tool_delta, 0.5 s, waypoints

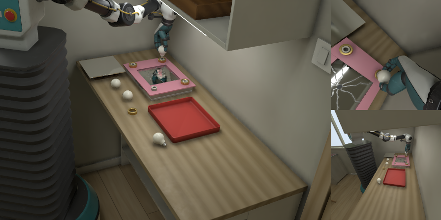R 40 924 1946, 19 93 -32, -47 38 80, 35, tips 15 23 124, 25 73 125, 6 73 125, -10 43 56, -22 42 51. Base. Camera 1033, 3 55 83, 100 -6 0

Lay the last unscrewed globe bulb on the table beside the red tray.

R572446486500499471486t503521494i498488497m500488496r500500500l501499501 B499500500
